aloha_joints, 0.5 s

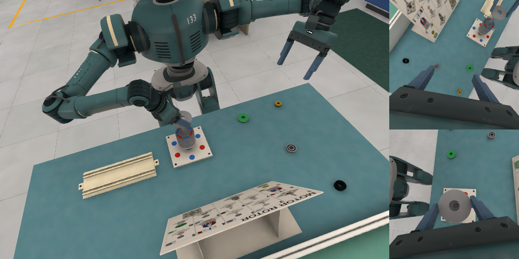R joints 73 47 -69 121 -79 77 -34, 351 -72 1021, -13 48 -86, 96 26 0, 75. L joints 92 74 -64 106 -66 96 -33, 412 302 1159, 13 -40 -91, -95 -31 0, 90. Torso joints 423. Base. Camera 863 -107 1591, -61 9 -79, 28 95 -11
[1.609, 1.288, -1.121, 1.855, -1.154, 1.673, -0.576, 0.82, 1.268, 0.827, -1.211, 2.118, -1.385, 1.350, -0.597, 0.68, 0.423, 0.000, 0.000, 0.000]

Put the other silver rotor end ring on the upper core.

[1.609, 1.289, -1.121, 1.856, -1.154, 1.673, -0.576, 0.82, 1.208, 0.837, -1.244, 2.115, -1.446, 1.307, -0.629, 0.59, 0.423, 0.000, 0.000, 0.000]
